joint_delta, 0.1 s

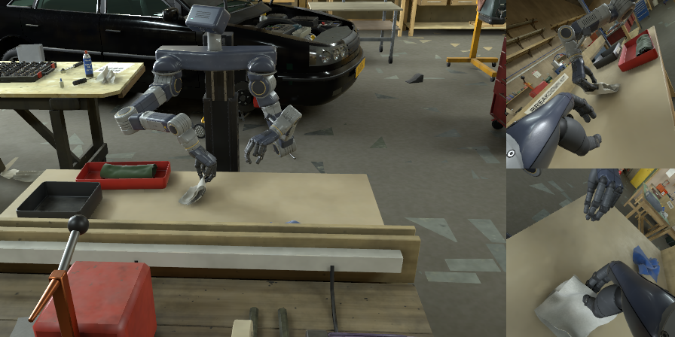R joints 18 76 -76 71 89 -77 -40, 513 1 899, 0 -17 -99, 0 99 -17, 0, tips 16 39 123, 23 55 126, 5 54 125, -10 43 56, -22 42 51. L joints 74 22 -51 121 70 -93 -40, 401 186 927, 21 -27 -94, -58 74 -34, 30, tips 15 -24 125, 24 -69 125, 6 -69 125, -10 -40 66, -21 -39 60. Torso joints 530. Base. Camera 2213 287 1744, -90 -5 -43, -5 100 -1

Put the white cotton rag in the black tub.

R503502502503502497500499t502521491i497487495m500488494r500500500l500500500 L500500500500500500500501t500500500i500500500m500500500r500500500l500500500
